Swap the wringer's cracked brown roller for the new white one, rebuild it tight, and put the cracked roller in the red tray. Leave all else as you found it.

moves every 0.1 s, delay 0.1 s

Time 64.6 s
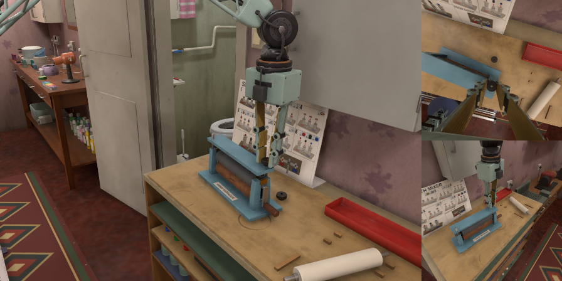C522 R539603468500600500575500433030e435463461

R500499501500459499500
R500499501500459500500
R500499501500460500500
R500499501500460500500
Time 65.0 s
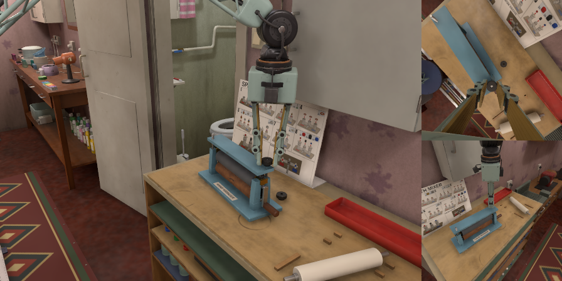C522 R539602468500600500599500488030e435463461

R500499501500459500500
R500499501500459500500
R500499501501460500500
R500499501500460500500
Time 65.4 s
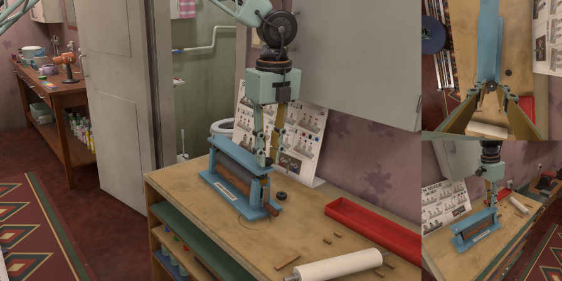C522 R540602468500600500585500553030e435463461

R500499501500460500500
R500499501500463500500
R500499501501477500500
hold
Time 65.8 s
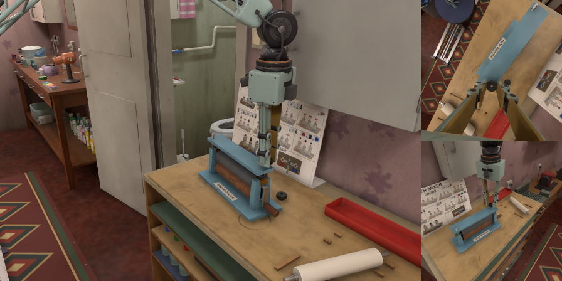C522 R540602468500600500549500587030e435463461

hold
R500499501500501500512
hold
hold
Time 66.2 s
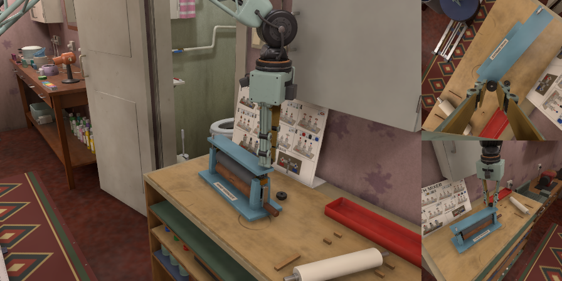C522 R540602468500600500548500587032e435463462

hold
hold
R500501500500510500500
R500501500500527500500
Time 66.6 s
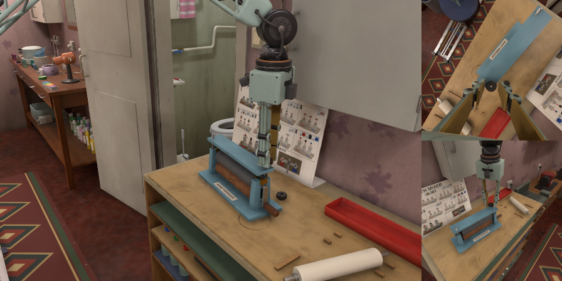C522 R540602468500600500553500585042e435463462

R500500500500538500500
R500500499500541500500
R500500500501541500500
R500500500501540500500
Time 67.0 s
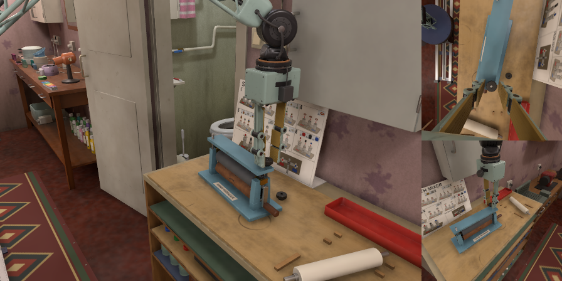C522 R540602468500600500591500541042e435463461

R500500500500540500500
R500500500500541500500
R500500500500540500500
R500500500500540500500
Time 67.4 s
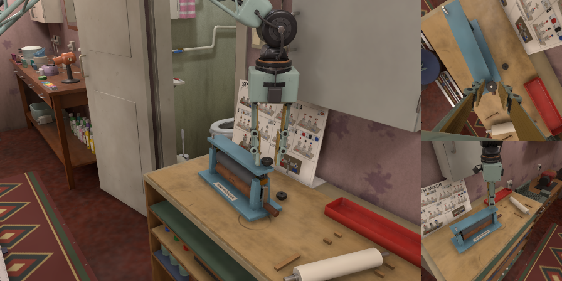C522 R540602468500600500598500482042e435463461

R500500500500541500500
R500500500500541500500
R500500500500540500500
R500500500500540500500
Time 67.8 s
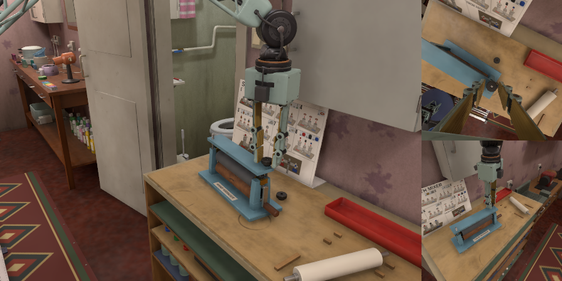C522 R539602468501600500570500429042e435463461

R500500500500540501500
R500500500500540500500
R501500500500541500500
R500500500500541500500
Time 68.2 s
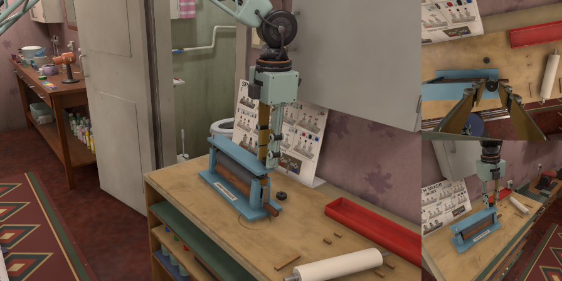C522 R540602468500600500517500401042e435463462

R500500500500541500500
R499500500500540500500
R500499500501540500500
R500500500501540500500
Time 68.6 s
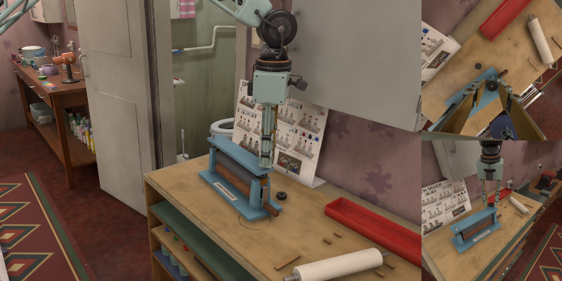C522 R539602468500600500457500409042e435463461

R500500500500540500500
R500500501500540500500
R500500500500541500500
R500500500500541500500
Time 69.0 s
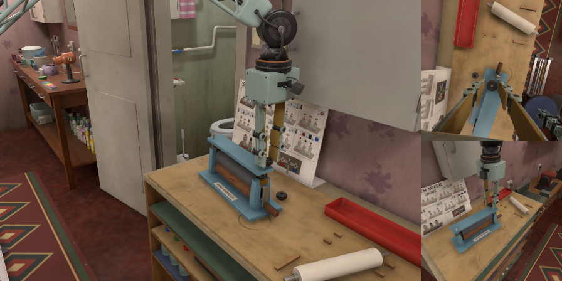C522 R539602468500600500413500450042e435463461

R500500500500540500500
R500500500500540500500
R500500500500540500500
R500500500500540500500
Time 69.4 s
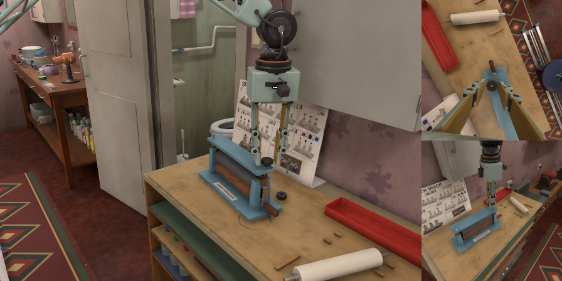C522 R539602468500600500400500501042e435463462

R500500500500541500500
R500500500500541500500
R500500500500540500500
R500500500500539500500
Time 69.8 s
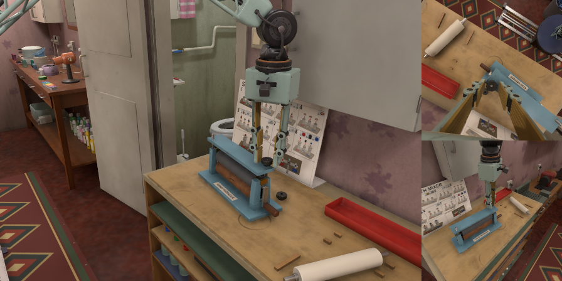C522 R540602468500600500418500558042e435463462

R500500500501527500500
hold
R500500500500501500500
hold
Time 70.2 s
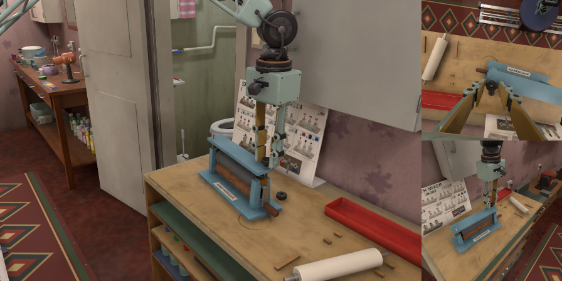C522 R540602468500600500440500580042e435463461

R500500500500500500460
R500500500500500500460
R500500500500500500460
R500500500500500500460
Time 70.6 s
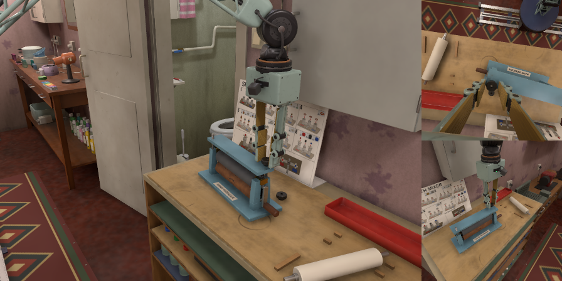C522 R540602468500600500440500580031e435463461

hold
hold
R500500500500499500500
R500500500500486500500
R500500500500470500500
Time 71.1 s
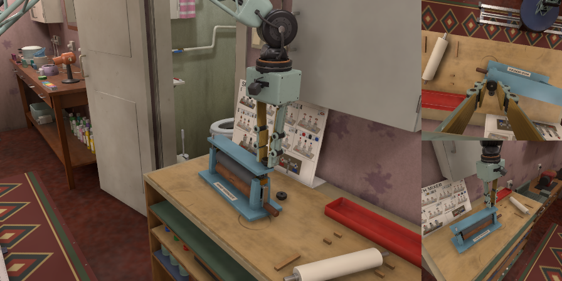C522 R540602468500600500438500579030e435463461

R500500500500462500500
R500500500500460500500
R500500500500459500500
R500500500500459500500
